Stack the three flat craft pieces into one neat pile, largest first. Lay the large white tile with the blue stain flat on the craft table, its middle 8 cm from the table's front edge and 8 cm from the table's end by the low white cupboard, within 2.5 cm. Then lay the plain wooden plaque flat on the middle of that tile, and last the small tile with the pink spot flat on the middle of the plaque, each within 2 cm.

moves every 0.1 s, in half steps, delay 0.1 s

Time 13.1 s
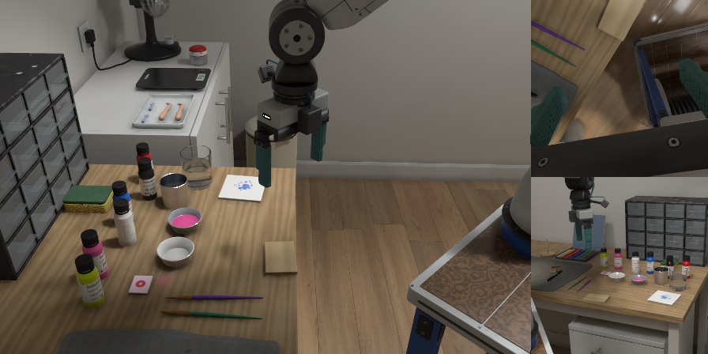C532 R511609427500600500574500567110

hold
R496504509500498500500
R491510524500494500500
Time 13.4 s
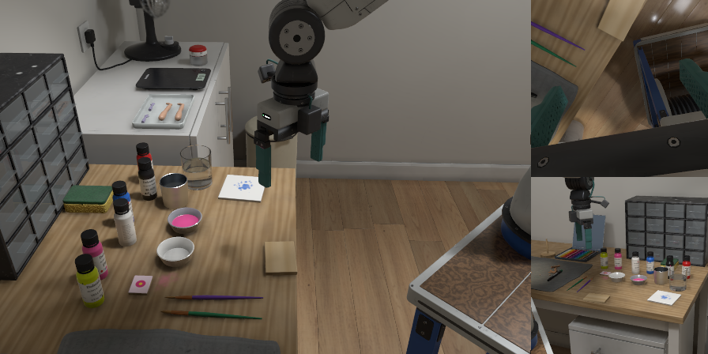C532 R511609427500600500574500568110

R484522547500488500500
R475532570500482500500
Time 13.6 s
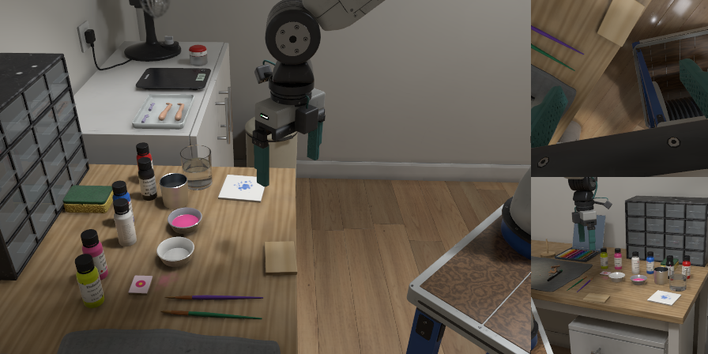C532 R510610431500600500572500570110

R470540585500478500500
R468542588500478500500
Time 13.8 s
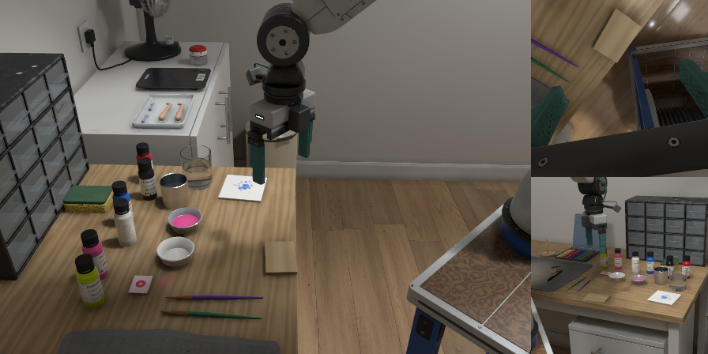C532 R506616442500600500564500577110

R468544590502478501500
R468546590502478501500
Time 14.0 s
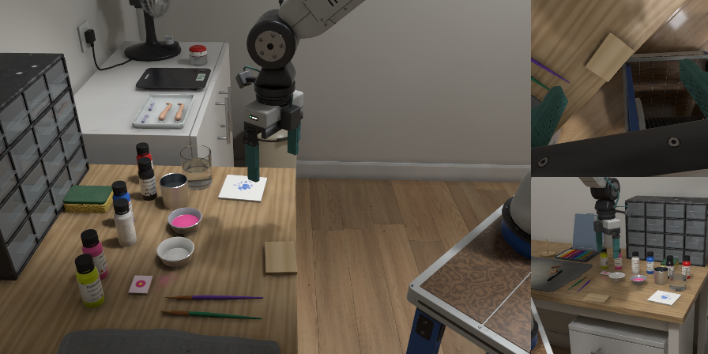C532 R502621452500600500557500582110

R468548588500478500500
R469552587500478500500
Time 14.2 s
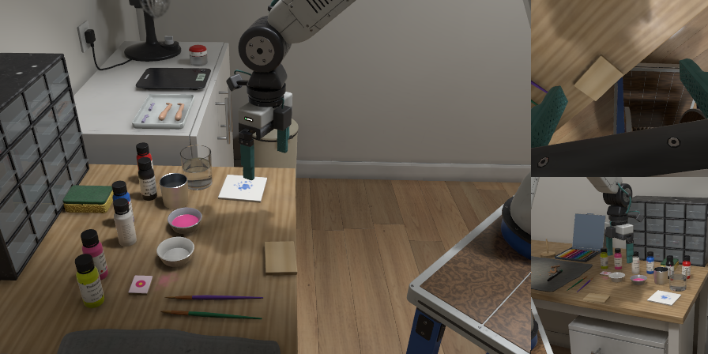C532 R500625460500600500552500585110

R470554585502478501500
R470556583502478501500
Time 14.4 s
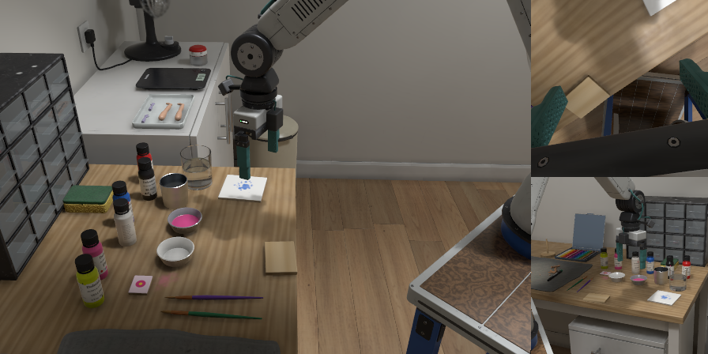C532 R497631469501600499544500590110

R472562579502478501500
R473568575502478501500
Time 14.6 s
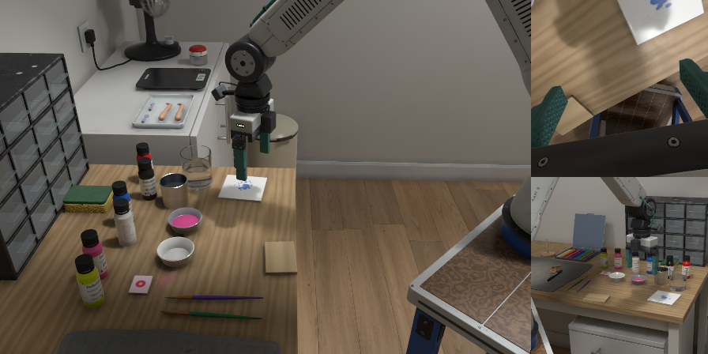C532 R493637479500600500537500593110

R476572568500478500500
R477578560499478502500
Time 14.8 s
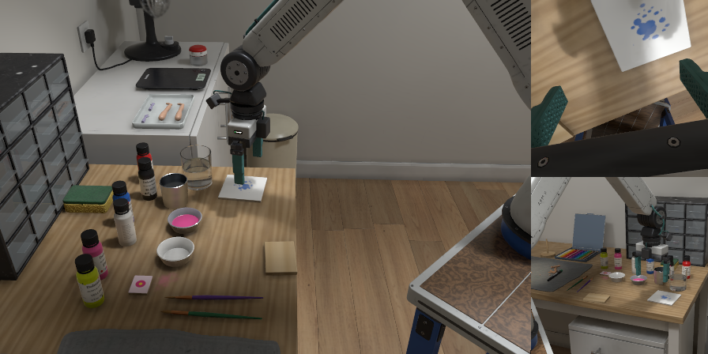C532 R491645487501600500528500596110

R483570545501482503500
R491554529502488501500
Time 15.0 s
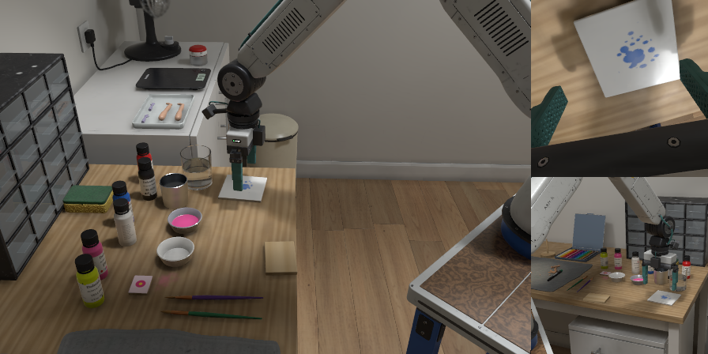C532 R488654493500600499520501598110

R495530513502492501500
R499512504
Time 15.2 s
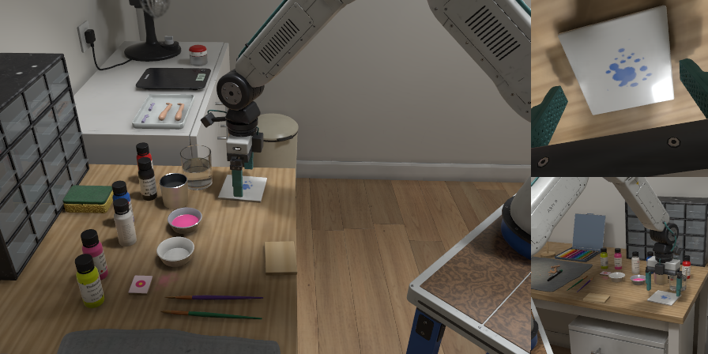C532 R488659496500600500516500599110

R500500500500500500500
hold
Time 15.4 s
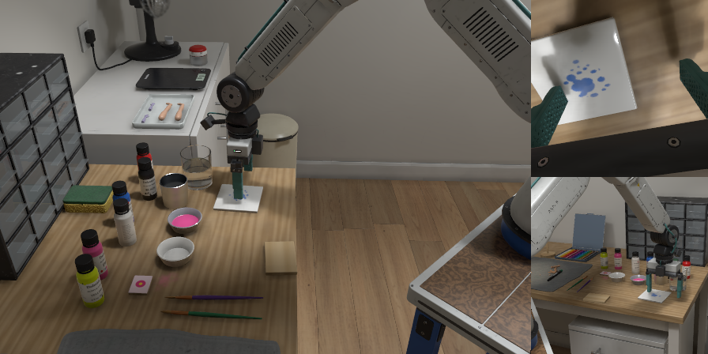C532 R487660496500600500516500599110

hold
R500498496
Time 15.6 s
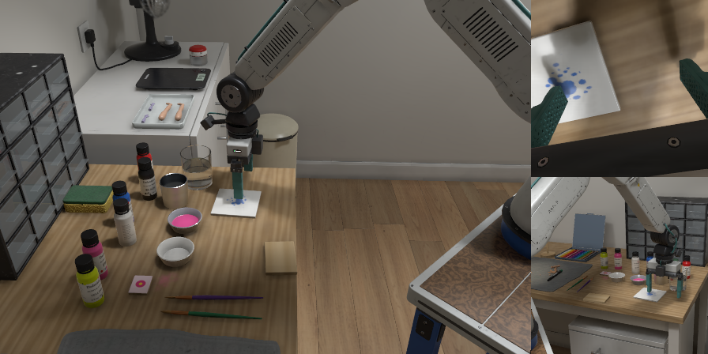C532 R487660496500600500516500599110

R494500476500498500500
R489502455500496500500
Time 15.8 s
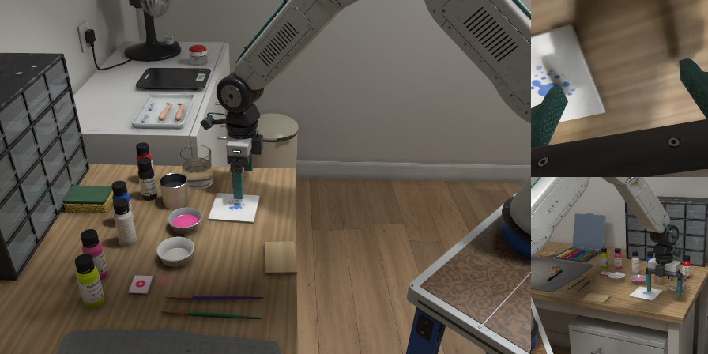C532 R487659495500600500516500599110

R486502437500496500500
R485504432500496500500
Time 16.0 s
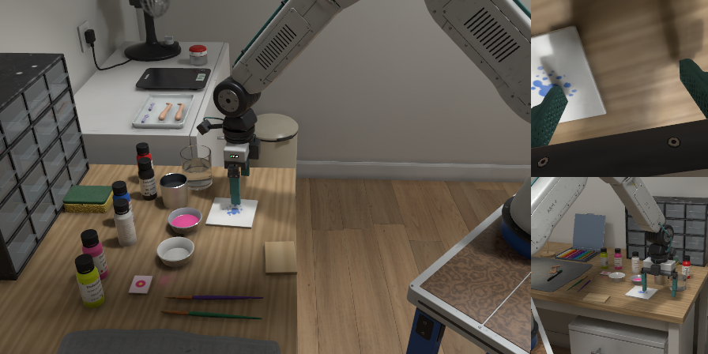C532 R486660489500600500514500599110

R490512453
R498518484
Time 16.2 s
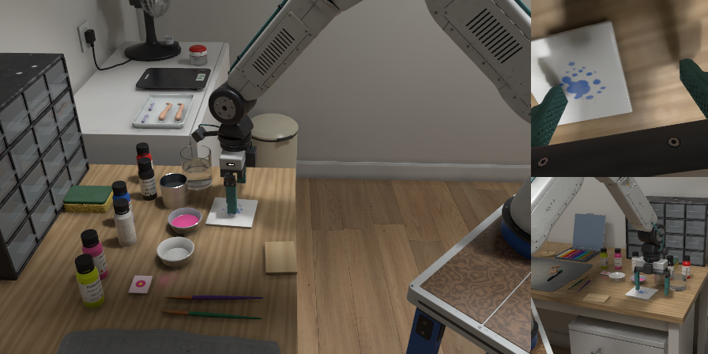C532 R484660482500600500512500599110

R500516500
R499508502
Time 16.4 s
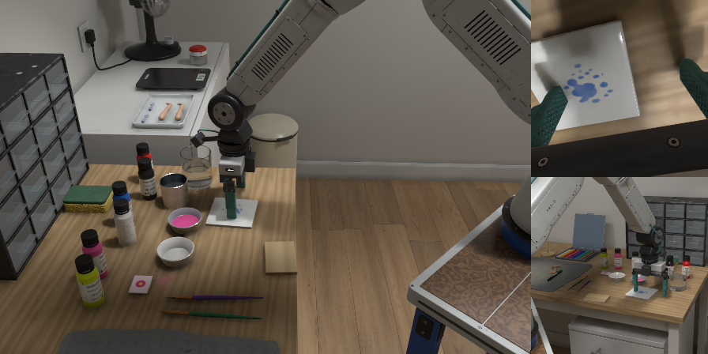C532 R484662481500600500512500599110

R499508502
hold
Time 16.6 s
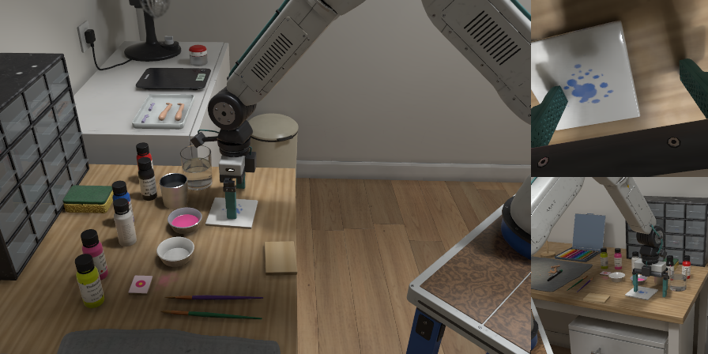C532 R484662481500600499512501599110

hold
R500490500
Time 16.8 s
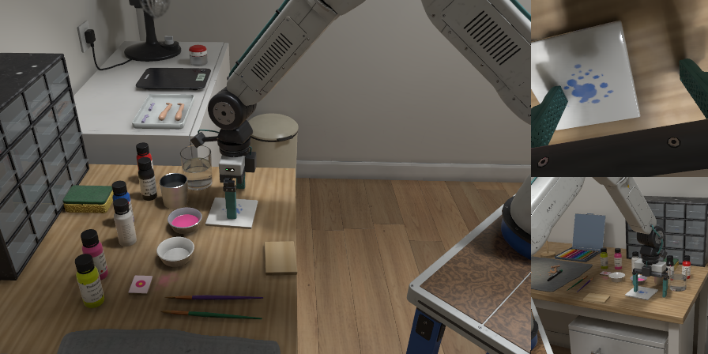C532 R484663481500600499512501599110

R499474497
R496468481
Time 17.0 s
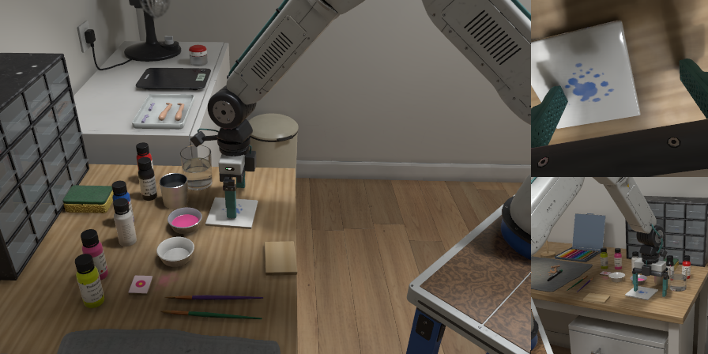C532 R484661481500600499512501599110

R495478464
R492494459
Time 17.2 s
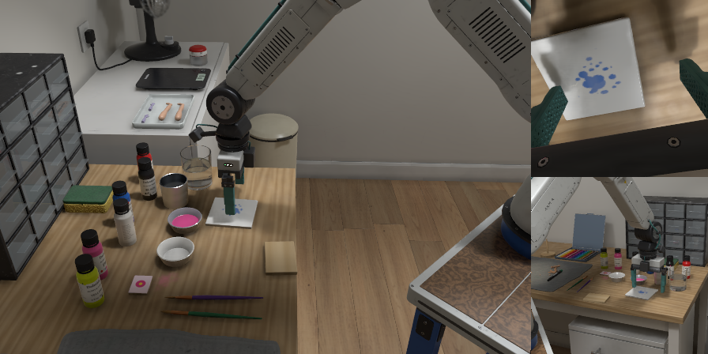C532 R483657477500600500512500599110

R492504465
R495506479
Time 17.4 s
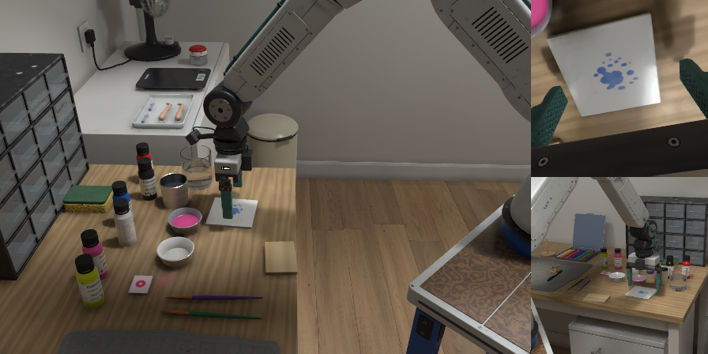C532 R482658473500600500512500599110

hold
hold
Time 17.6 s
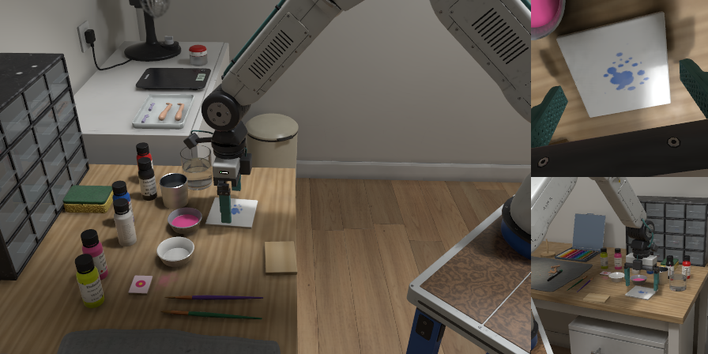C532 R482658472500600500512500599110

hold
R500514500
R502528501500502500500
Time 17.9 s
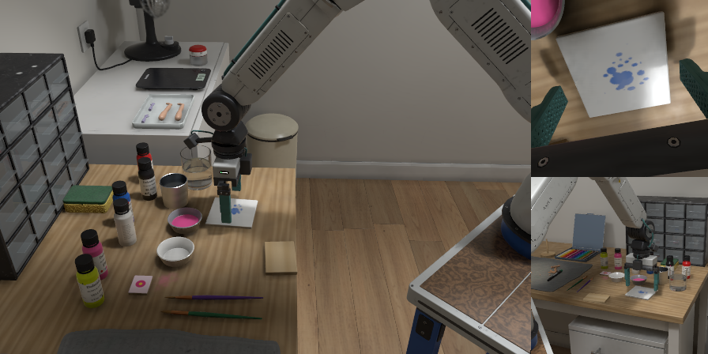C532 R482658472500600500512500599110

R502526501
R500516500
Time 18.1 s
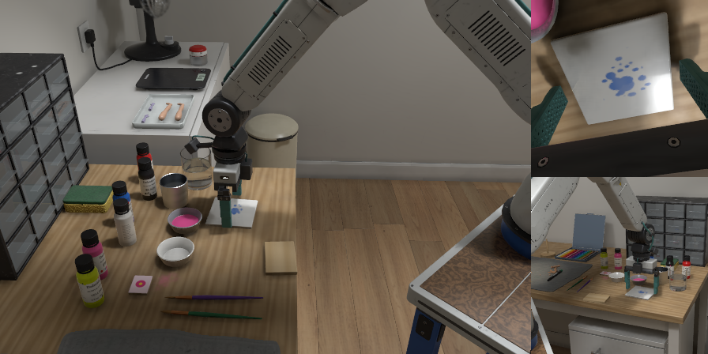C532 R482662472500600500513500599110

R500508500
hold
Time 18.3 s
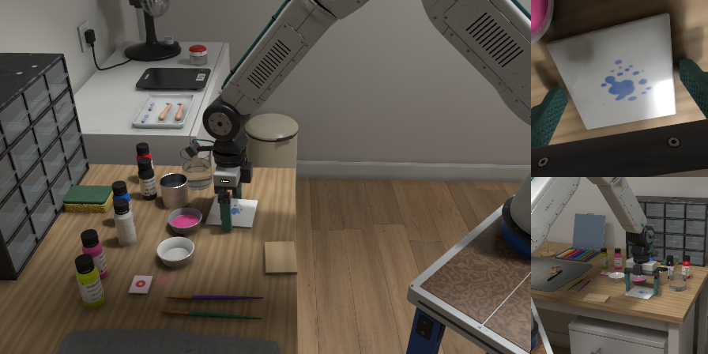C532 R482663472500600500513500599110

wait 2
R500500500500500500480
hold
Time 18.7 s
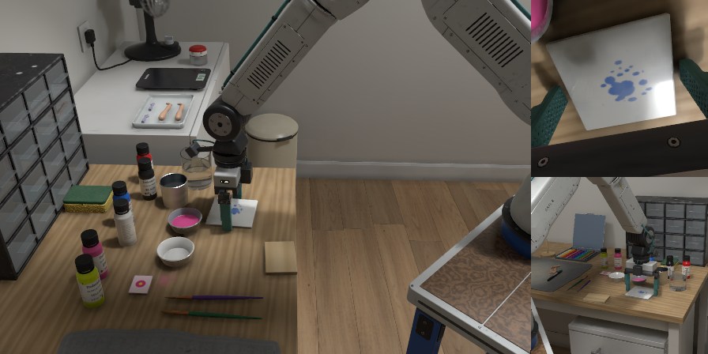C532 R482663472500600500513500599110

hold
hold
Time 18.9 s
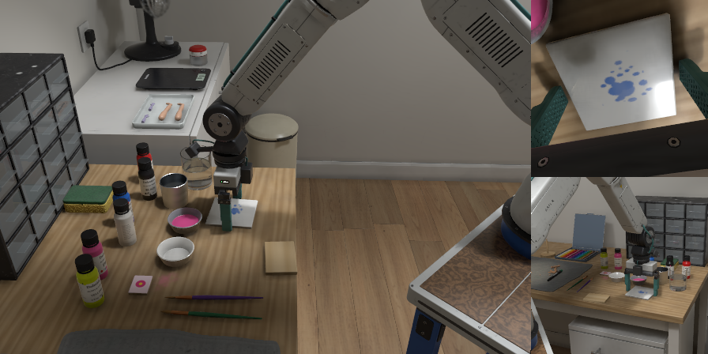C532 R482664472500600500513500599099

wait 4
R500488500
R502476501
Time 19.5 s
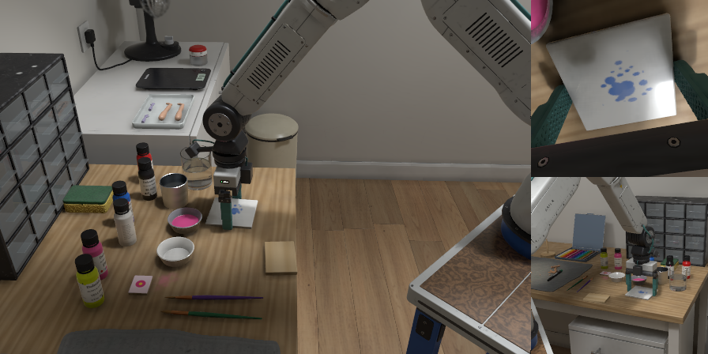C532 R482664472500600500513500599099

R506470507
R509470510
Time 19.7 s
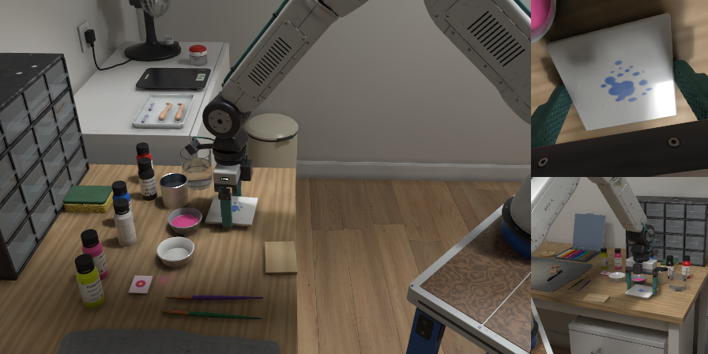C532 R482661472500600500513500599099

R505478508
hold
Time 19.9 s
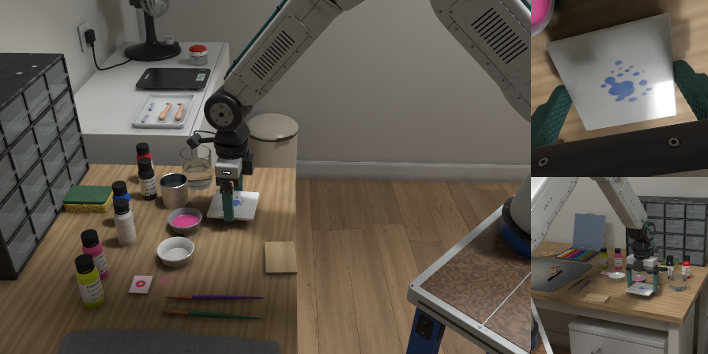C532 R483657473500600500513500599099

hold
hold
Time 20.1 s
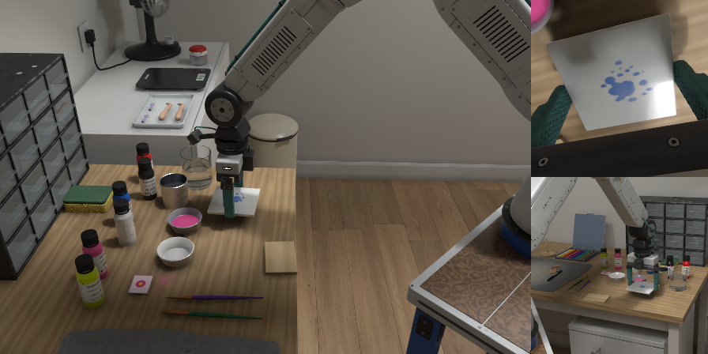C532 R483657474500600500513500599099

R508496512500498500500
R517494528500496500500
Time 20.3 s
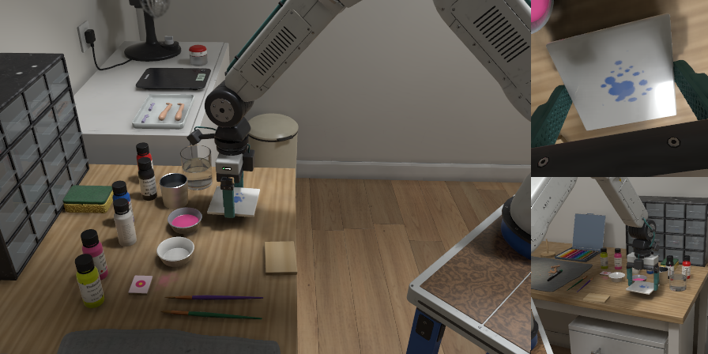C532 R484657475500600500513500599099

R528492549500496500500
R539494566500496500500
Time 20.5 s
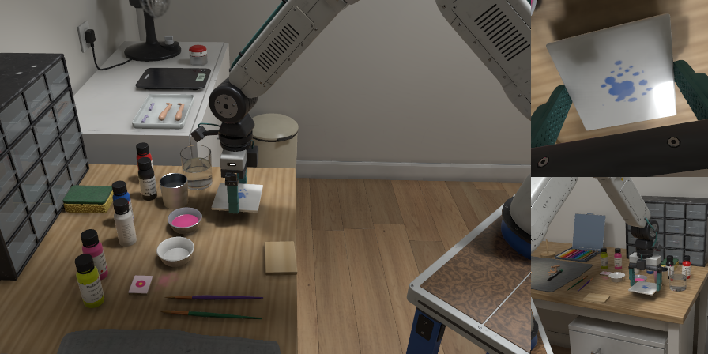C532 R486656478500600500511500599099

R543496578500496500500
R542502580500496500500
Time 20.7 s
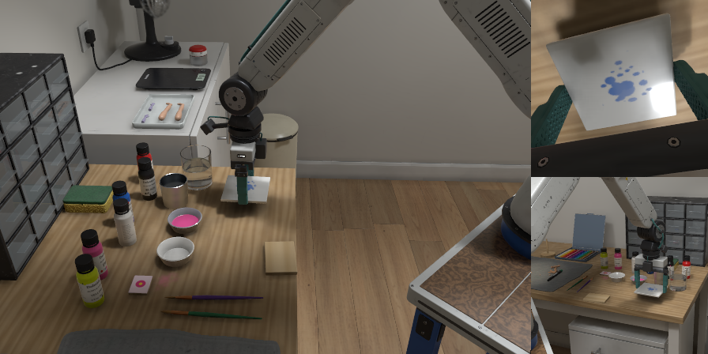C532 R491656486500600500510500600099

R537516572500496500500
R530526556502496501500
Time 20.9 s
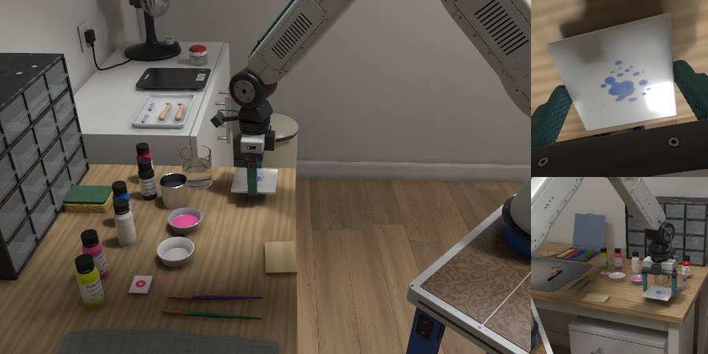C532 R495656495500600499508501600099

R517528534502496501500
R508526514501496498500
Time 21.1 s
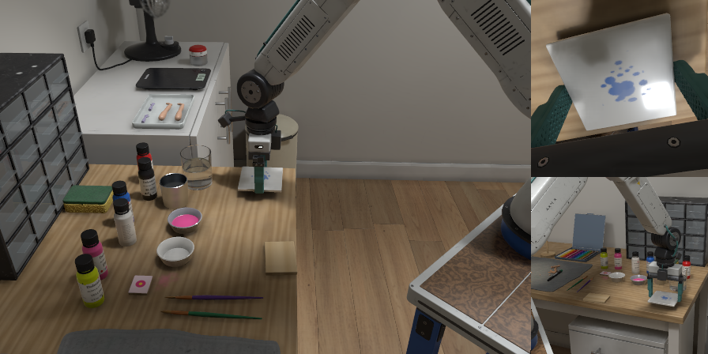C532 R498660501500600500506500600099

R501520503
R500512500500500500511
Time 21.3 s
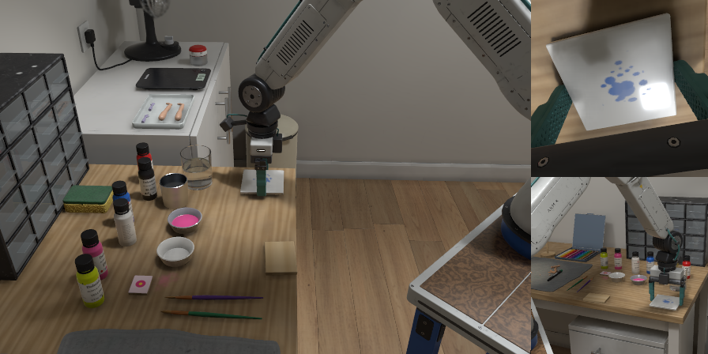C532 R499663501501600500505500600099

hold
hold
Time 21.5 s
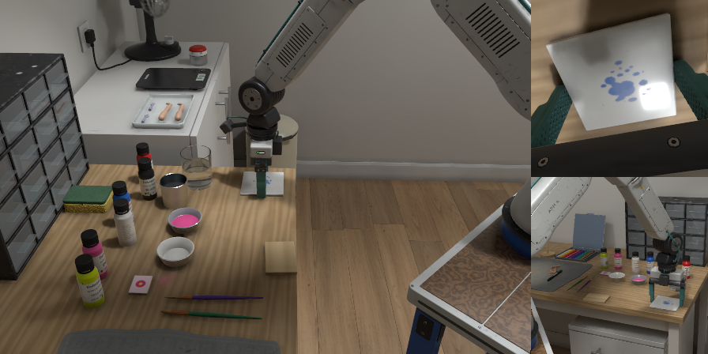C532 R499664501500600500505500600099

hold
hold
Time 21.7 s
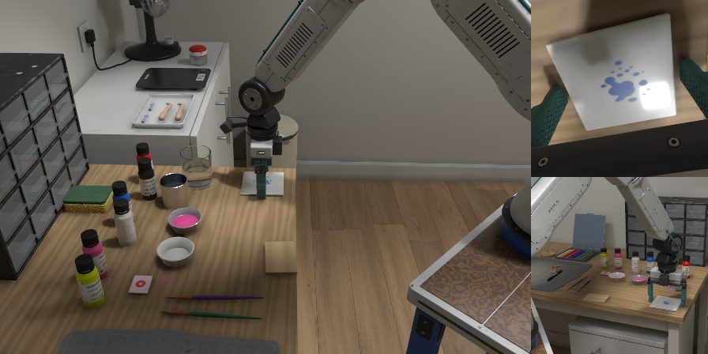C532 R499664501500600500505500600110

hold
R500486500
R501472498
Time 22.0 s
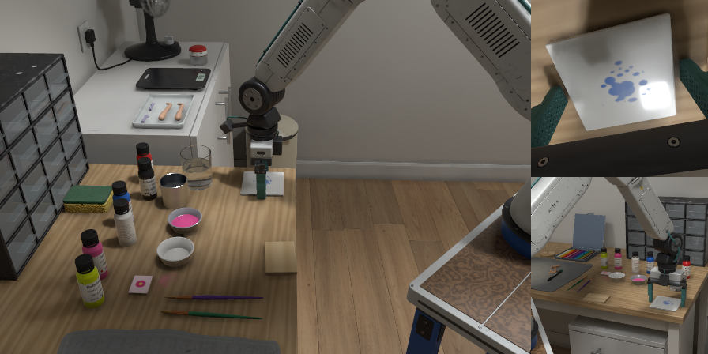C532 R499663501500600500505500600110

R502462490
R503456475500498500500
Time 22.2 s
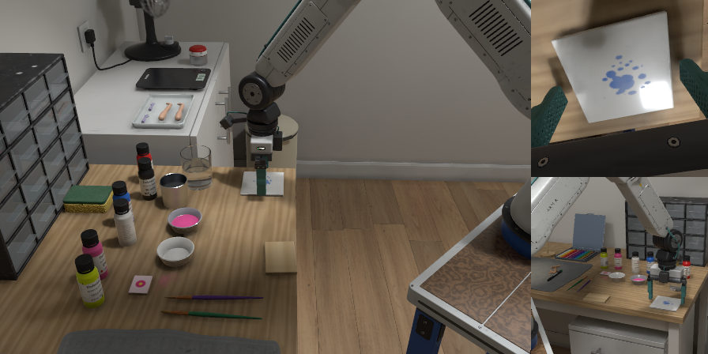C532 R499660501500600500505500600110

R507458447
R511464421500498500500
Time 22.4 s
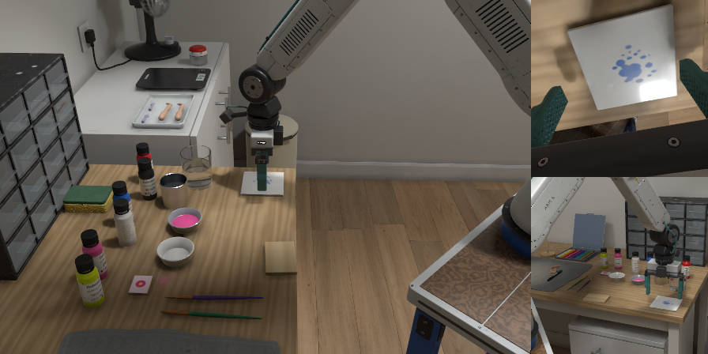C532 R499655497500600500505500600110

R514474409500498500500
R513484404500498500500
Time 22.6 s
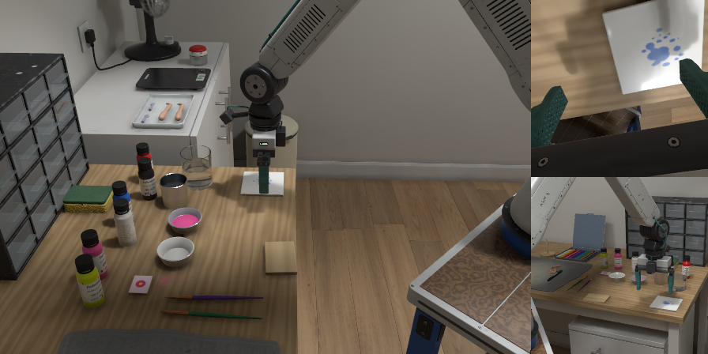C532 R501651485500600500504500600110

R513490404500498500500
R515494405500496500500
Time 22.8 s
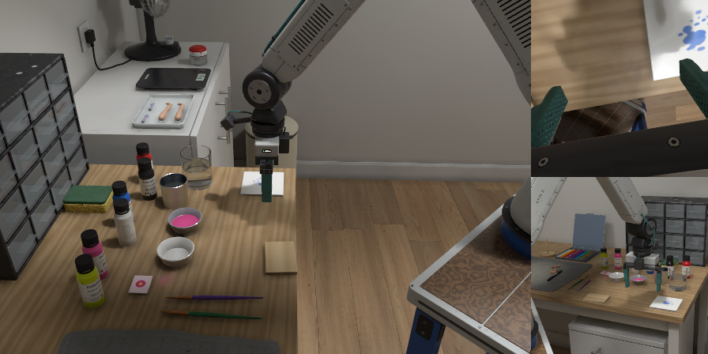C532 R502650477500600500503500600110

R516498403
R514502402498498499500
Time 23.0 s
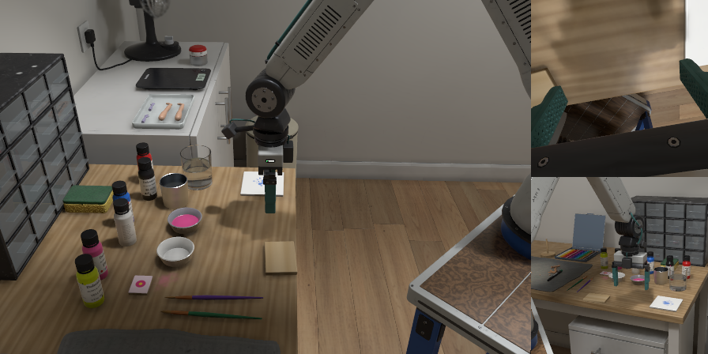C532 R503649466500600501502499600110

R513506404498498499500
R514510407
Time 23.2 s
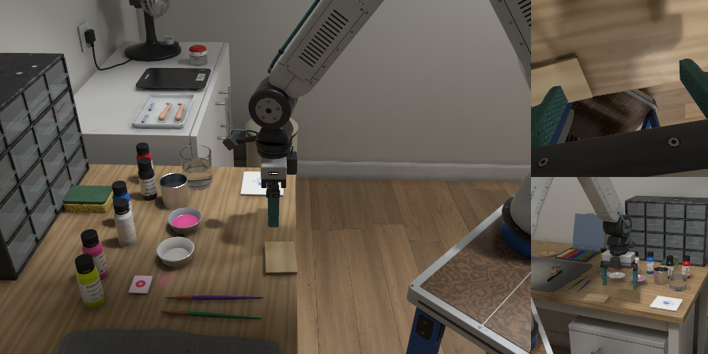C532 R505650455500600500501500600110

R513520411499498502500
R512530419500496500500
